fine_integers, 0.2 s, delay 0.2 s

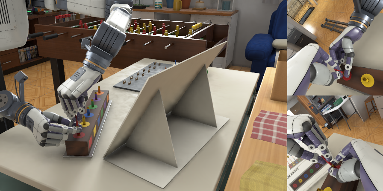R 548 -13 73, 62 74 -27, 76 -64 0, 0, tips 16 37 124, 16 55 125, 6 44 68, -10 42 60, -21 40 54. L 550 -12 109, 0 0 -100, 24 97 0, 0, tips 15 -39 124, 16 -54 126, 6 -45 63, -10 -43 56, -22 -41 51. Base. Camera 1098 -397 448, -58 71 -40, 78 63 0
54844,-1262,7273,-19650,-9120,-14831,0,1557,3705,12414,1619,5467,12545,629,4355,6773,-1029,4167,6013,-2128,4030,5418,54990,-1193,10874,3839,31139,43,0,1504,-3894,12443,1631,-5430,12589,619,-4466,6269,-1001,-4302,5583,-2178,-4148,5084,0,0,0

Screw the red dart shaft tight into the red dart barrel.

54846,-1319,7269,-19625,-9120,-14830,0,1595,4151,12284,1665,4973,12378,628,4348,6775,-1040,4177,6030,-2085,4028,5413,54905,-1302,10868,16864,26481,149,0,1599,-5051,12063,1828,-4248,12165,618,-4461,6248,-1014,-4330,5563,-2109,-4073,5148,0,-4,0
